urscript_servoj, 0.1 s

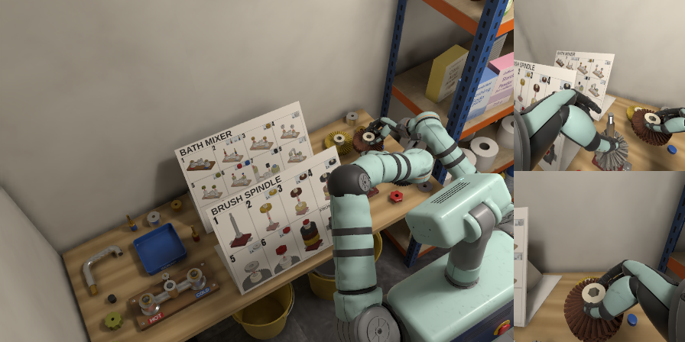R joints 39 33 1 97 70 -82 76, 622 -227 126, 23 70 -67, 95 -32 -1, 20, tips 13 17 104, 14 61 105, 5 38 53. L joints 138 12 -106 92 -129 89 -30, 496 -140 211, 51 -42 -75, -64 -77 0, 34, tips 12 -7 105, 13 -71 106, 5 -36 62. Torso joints 233. Base. Camera -192 533 1347, 57 -24 -78, -49 -87 -9
servoj([0.6801, 0.5742, 0.0207, 1.6999, 1.2193, -1.4272, 1.3335]) # right
rq_move(192) # right
set_thumb([0.013, 0.017, 0.104]) # right
set_index([0.014, 0.061, 0.105]) # right
set_middle([0.005, 0.038, 0.053]) # right
servoj([2.4054, 0.2123, -1.8433, 1.6005, -2.2560, 1.5579, -0.5301]) # left
rq_move(147) # left
set_thumb([0.012, -0.007, 0.105]) # left
set_index([0.013, -0.071, 0.106]) # left
set_middle([0.005, -0.036, 0.062]) # left
set_torso([0.233])
set_base([0.000, 0.000, 0.0000])

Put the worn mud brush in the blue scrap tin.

servoj([0.6038, 0.5130, 0.0121, 1.6561, 1.0845, -1.2873, 1.2503]) # right
rq_move(241) # right
set_thumb([0.015, 0.034, 0.100]) # right
set_index([0.015, 0.043, 0.100]) # right
servoj([2.2743, 0.1587, -1.8466, 1.6046, -2.4082, 1.6076, -0.4651]) # left
rq_move(146) # left
set_index([0.013, -0.072, 0.106]) # left
